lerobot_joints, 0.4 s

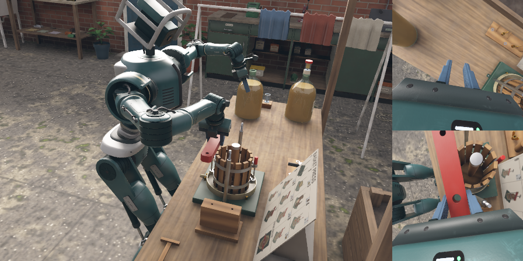R joints 102 52 -100 130 -77 61 -15, 337 -88 276, -1 42 -91, 100 0 -1, 40. L joints 105 94 -90 131 -103 92 54, 365 416 322, 35 19 -91, 34 -94 -7, 28. Torso joints 354. Base. Camera 578 -1203 913, -24 85 -46, 95 30 5
{"right_j1.pos": 102.4, "right_j2.pos": 51.9, "right_j3.pos": -100.3, "right_j4.pos": 129.7, "right_j5.pos": -77.4, "right_j6.pos": 61.1, "right_j7.pos": -15.2, "right_grip.pos": 36, "left_j1.pos": 105.0, "left_j2.pos": 94.1, "left_j3.pos": -90.2, "left_j4.pos": 131.1, "left_j5.pos": -102.8, "left_j6.pos": 91.6, "left_j7.pos": 54.4, "left_grip.pos": 25, "t1.pos": 354.3, "forward.pos": 0.0, "left.pos": 0.0, "turn_left.pos": 0.0}

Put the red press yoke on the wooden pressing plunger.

{"right_j1.pos": 105.2, "right_j2.pos": 33.5, "right_j3.pos": -96.5, "right_j4.pos": 119.8, "right_j5.pos": -75.3, "right_j6.pos": 61.1, "right_j7.pos": -5.8, "right_grip.pos": 27, "left_j1.pos": 104.8, "left_j2.pos": 94.3, "left_j3.pos": -90.4, "left_j4.pos": 131.2, "left_j5.pos": -103.0, "left_j6.pos": 91.3, "left_j7.pos": 54.5, "left_grip.pos": 25, "t1.pos": 356.1, "forward.pos": 0.0, "left.pos": -0.2, "turn_left.pos": 0.0}
